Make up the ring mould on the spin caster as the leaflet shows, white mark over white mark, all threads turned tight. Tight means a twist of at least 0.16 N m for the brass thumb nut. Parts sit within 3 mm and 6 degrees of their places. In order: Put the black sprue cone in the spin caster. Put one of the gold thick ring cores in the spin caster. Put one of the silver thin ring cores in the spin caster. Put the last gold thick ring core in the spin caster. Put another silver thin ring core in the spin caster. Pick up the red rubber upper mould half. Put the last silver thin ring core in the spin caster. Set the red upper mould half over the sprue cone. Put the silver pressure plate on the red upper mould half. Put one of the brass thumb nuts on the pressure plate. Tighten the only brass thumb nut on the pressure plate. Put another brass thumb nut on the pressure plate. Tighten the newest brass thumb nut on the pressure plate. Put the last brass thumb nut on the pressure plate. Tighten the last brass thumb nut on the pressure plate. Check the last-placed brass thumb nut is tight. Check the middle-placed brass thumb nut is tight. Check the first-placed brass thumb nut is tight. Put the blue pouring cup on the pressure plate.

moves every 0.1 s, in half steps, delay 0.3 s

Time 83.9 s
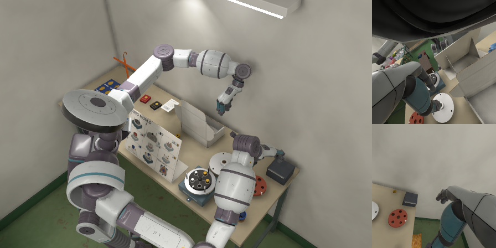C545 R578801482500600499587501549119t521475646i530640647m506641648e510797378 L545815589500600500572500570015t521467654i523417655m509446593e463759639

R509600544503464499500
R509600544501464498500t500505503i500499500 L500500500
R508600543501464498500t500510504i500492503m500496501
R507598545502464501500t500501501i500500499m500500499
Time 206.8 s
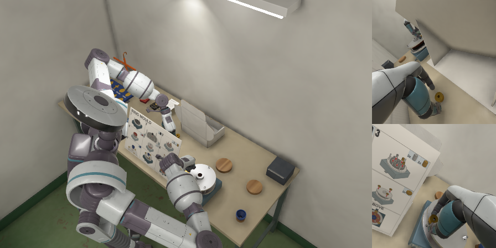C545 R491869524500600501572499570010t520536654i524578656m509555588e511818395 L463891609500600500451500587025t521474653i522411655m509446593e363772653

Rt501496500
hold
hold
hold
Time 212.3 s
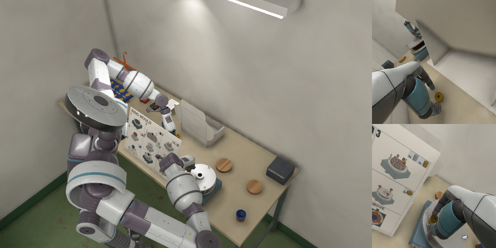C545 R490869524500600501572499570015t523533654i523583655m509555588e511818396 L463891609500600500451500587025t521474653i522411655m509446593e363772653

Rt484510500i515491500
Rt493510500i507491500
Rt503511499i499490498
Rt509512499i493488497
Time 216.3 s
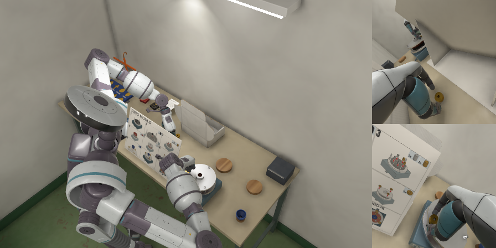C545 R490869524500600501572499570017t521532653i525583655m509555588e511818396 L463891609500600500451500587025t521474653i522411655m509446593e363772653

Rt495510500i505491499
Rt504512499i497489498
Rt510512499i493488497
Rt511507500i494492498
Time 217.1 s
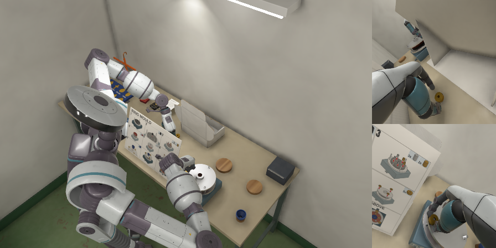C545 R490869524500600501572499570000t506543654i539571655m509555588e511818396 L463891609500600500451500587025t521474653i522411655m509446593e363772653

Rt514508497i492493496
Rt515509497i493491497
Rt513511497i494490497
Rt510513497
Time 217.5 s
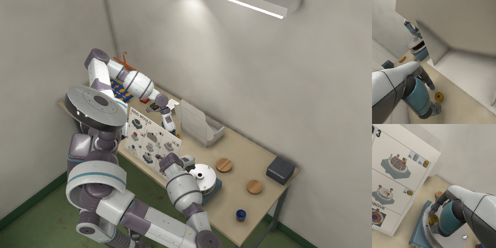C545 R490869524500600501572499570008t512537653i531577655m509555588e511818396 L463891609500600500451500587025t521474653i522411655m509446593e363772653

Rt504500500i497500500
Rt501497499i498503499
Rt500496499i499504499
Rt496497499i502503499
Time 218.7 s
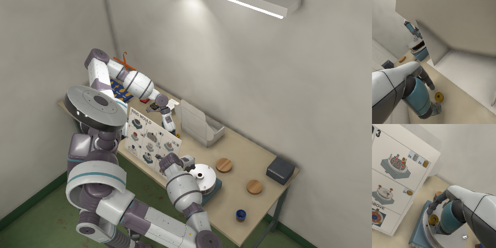C545 R490869524500600501572499570001t503542653i541572654m509555588e511818396 L463891609500600500451500587025t521474653i522411655m509446593e363772653

Rt511507500i495494498
Rt512507499i494494497
Rt513508498i493494497
Rt514508497i493493496
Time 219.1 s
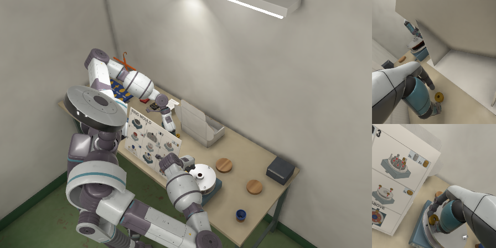C545 R490869524500600501572499570001t506541653i538572655m509555588e511818395 L463891609500600500451500587025t521474653i522411655m509446593e363772653

Rt514509497i493492497
Rt513510497i493491497
Rt511512497
Rt509513496
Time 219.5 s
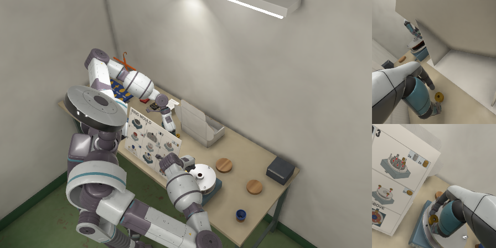C545 R491870524500600501572499570008t514537653i530577655m509555588e511818396 L463891609500600500451500587025t521474653i522411655m509446593e363772653

Rt504499499i499503500
Rt502496499i499505500
Rt500496500i500505500
Rt492498500i506502500
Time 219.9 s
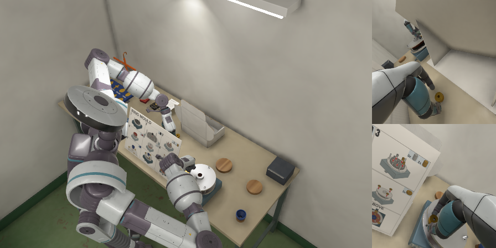C545 R491869524500600501572499570011t522535653i524579655m509555588e511818395 L463891609500600500451500587025t521474653i522411655m509446593e363772653

Rt485503500i514497500
Rt482508500i517492500
Rt487510500i512490499
Rt496510500i503490499
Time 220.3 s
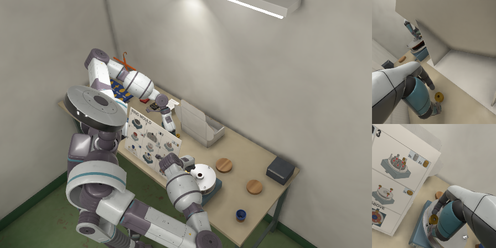C545 R490869524500600501572499570016t515533653i531583655m509555588e511818396 L463891609500600500451500587025t521474653i522411655m509446593e363772653

Rt505512499i496489498
Rt510512499i493489497
Rt511507500i495493498
Ri495494498
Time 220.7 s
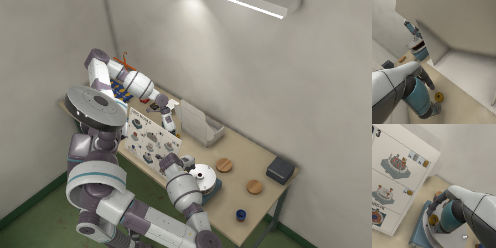C545 R490869524500600501572499570000t504543653i540570654m509555588e511818396 L463891609500600500451500587025t521474653i522411655m509446593e363772653

Rt512506499i495494497
Rt512506498i493494497
Rt514507498i493494497
R500502500t514508497i492493496
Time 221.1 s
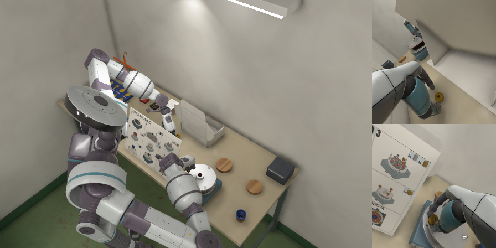C545 R490869524500600501572499570001t507542654i537572655m509555588e511818396 L463891609500600500451500587025t521474653i522411655m509446593e363772653

Rt515509497i493492496
Rt514511497i494490497
hold
Rt505500499i498501500
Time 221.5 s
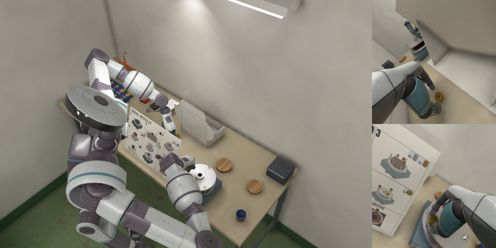C545 R491870524500600501572499570009t515537653i528578655m509555588e511818396 L463891609500600500451500587025t521474653i522411655m509446593e363772653

Rt502497500i499503500
Rt500496500i499504500
Rt495497500i503502500
Rt487501500i511499500
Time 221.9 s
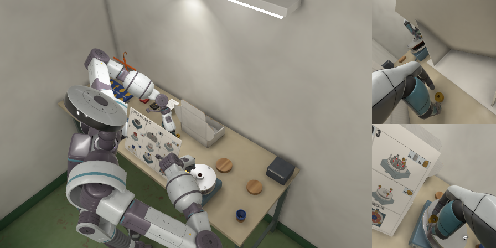C545 R490869524500600501572499570013t523535653i523581655m509555588e511818395 L463891609500600500451500587025t521474653i522411655m509446593e363772653

Rt482506500i516494500
Rt484510500i515491500
Rt493510499i507491499
Rt502512499i499490498
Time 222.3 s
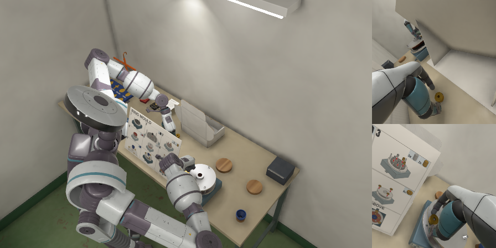C545 R490870523500600501572499570014t511534654i535581655m509555588e511818395 L463891609500600500451500587025t521474653i522411655m509446593e363772653

Rt509513498i494488497
Rt511508500i494492498
R502502501500500500500
Rt511507499i495494497
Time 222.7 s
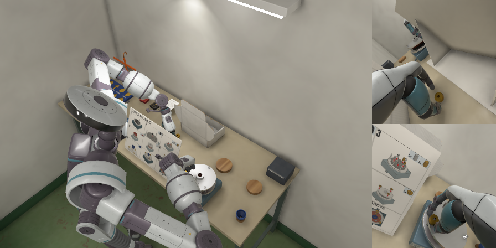C545 R490869523500600501572500569000t505543653i540570654m509555588e511818396 L463891609500600500451500587025t521474653i522411655m509446593e363772653

R502502501t512507498i494494497
Rt513507498i492494497
Rt514508498i492494497
Rt514509497i492492497
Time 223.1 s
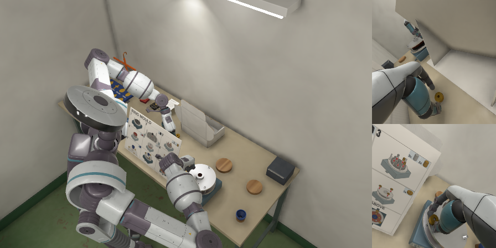C545 R490869524500600500572500570003t508541653i537573655m509555588e511818396 L463891609500600500451500587025t521474653i522411655m509446593e363772653

Rt513512496i494491496
Rt511513496i496489497
Rt505513497i499489497
Rt502508498i499494499
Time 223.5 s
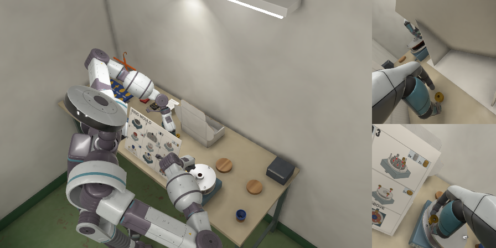C545 R491870524500600500572500570010t519536654i526578655m509555588e511818396 L463891609500600500451500587025t521474653i522411655m509446593e363772653

Rt501500499i499501499
Rt502496500i499505500
Rt501496500
hold
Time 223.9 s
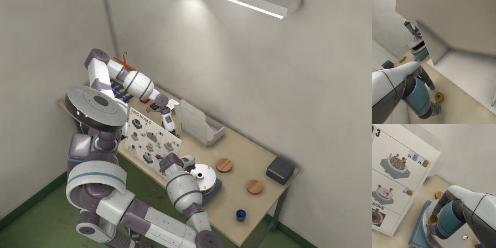C545 R491869524500600501572499570012t522535653i523580655m509555588e511818396 L463891609500600500451500587025t521474653i522411655m509446593e363772653

Rt499499500i501502500
Rt498500500
Rt500501500i499500500
Rt499500500i499501500m500500504
Rm500500503
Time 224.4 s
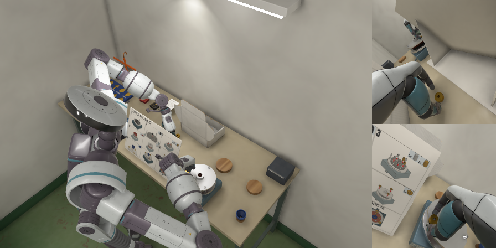C545 R490870524500600501572499570017t522531653i524583655m509555588e511818396 L463891609500600500451500587025t521474653i522411655m509446593e363772653

Rt500501500m499500504
Rt500504500i500497500
Rt500506500
Ri500496500m500500501
Rt499500500i501496500
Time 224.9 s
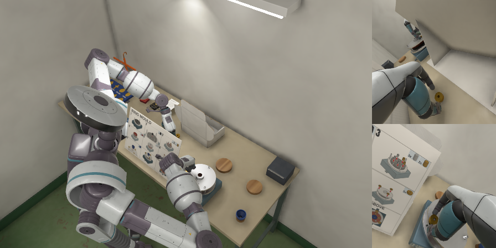C545 R490870524500600501572500570016t522532653i523584655m508554592e511818396 L463891609500600500451500587025t521474653i522411655m509446593e363772653

Rt500501499i500500501
Rt500506499i500497499m500500499
Rt501510498i501493498m500500496
Rt501512497i501490497
Rm500500496
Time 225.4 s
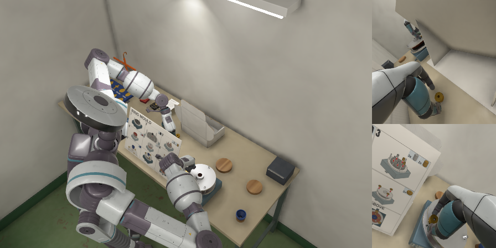C545 R490869524500600501572499569012t521535653i523581655m508554593e511818396 L463891609500600500451500587025t521474653i522411655m509446593e363772653

Rt501512497m500500496
Rm500500496
Rm500500496
hold
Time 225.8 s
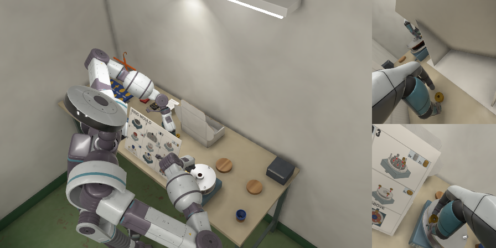C545 R490870524500600501572499570010t521536653i523580655m508555587e511818396 L463891609500600500451500587025t521474653i522411655m509446593e363772653

Rm500500496
hold
Rm500500497
Rm500501497
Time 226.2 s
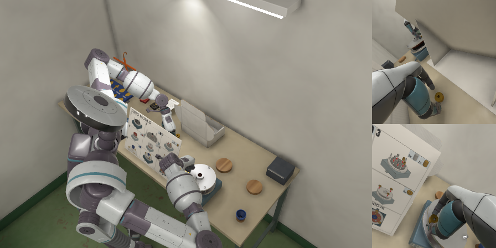C545 R490870524500600501572499570010t521536653i523580655m509555583e511818396 L463891609500600500451500587025t521474653i522411655m509446593e363772653

hold
hold
hold
hold
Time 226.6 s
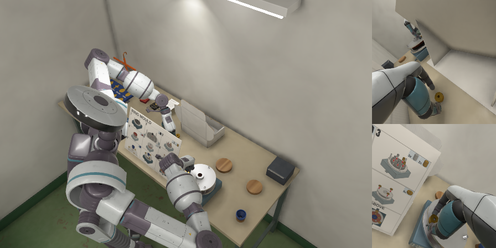C545 R490870524500600501572499570011t521536653i523580655m509556578e511818396 L463891609500600500451500587025t521474653i522411655m509446593e363772653

hold
Rt501509498m500500501
Rt500499500i500501500m500500502
Rt499495500i500505500m500500503
Rt494497500i505504500m500500503
Rt487501500i512500500m500500503
Rt484507500i516494500m500500503
Rt486509500i513491500
Rt494510499i506491499m500500502
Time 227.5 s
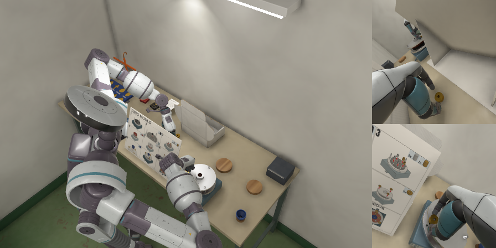C545 R490870524500600501572500570017t517533653i527584655m509555582e511818396 L463891609500600500451500587025t521474653i522411655m509446593e363772653

Rt503512499i498490498
Rt510513499i494488497
Rt511508500i494492498m500500501
Rt510507500
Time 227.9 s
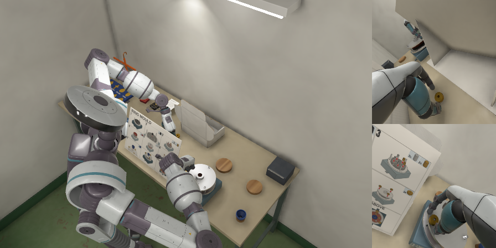C545 R490869524500600500572500569002t502542653i542574654m509555585e511818396 L463891609500600500451500587025t521474653i522411655m509446593e363772653

Rt511506499i495495498
Rt512507499i495495498
Rt513507498i493495497m500500501
Rt514508498i493494497
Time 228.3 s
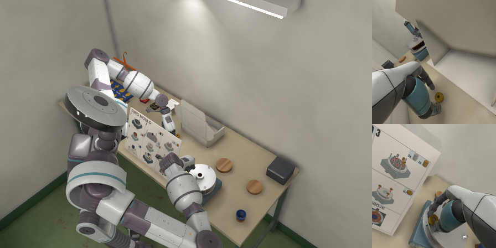C545 R490869524500600500572500570000t506543654i538571654m509555586e511818396 L463891609500600500451500587025t521474653i522411655m509446593e363772653

Rt514509497i493493497
Rt514510497i494492497
Rt512511497i496491497
Rt505500500i496502500
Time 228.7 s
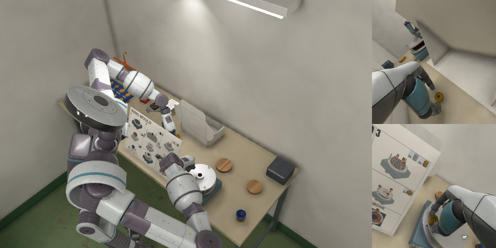C545 R490869524500600500572500570007t512539654i531577655m509555587e511818396 L463891609500600500451500587025t521474653i522411655m509446593e363772653

Rt503498499i498504500
Rt501496499i499505500
Rt498497500i503503500
Rt490500500i509500500
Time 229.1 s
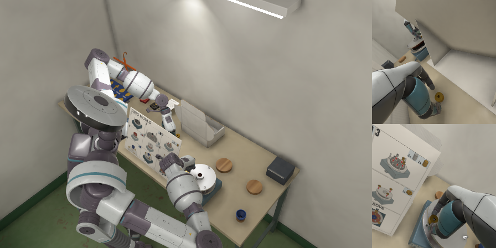C545 R491870524500600501572499570012t520535654i524580655m509555587e511818396 L463891609500600500451500587025t521474653i522411655m509446593e363772653

Rt485505500i515495500
Rt484509500i515492500
Rt491510500i509491500
Rt499511499i500491499
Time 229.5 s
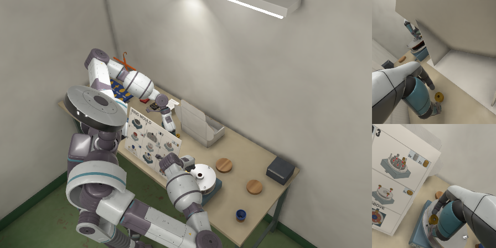C545 R490870524500600501572500570016t514533653i530583655m509555587e511818396 L463891609500600500451500587025t521474653i522411655m509446593e363772653

Rt507512499i494489498
Rt510512499i493489497
Rt511507500i496493498
Ri496494497
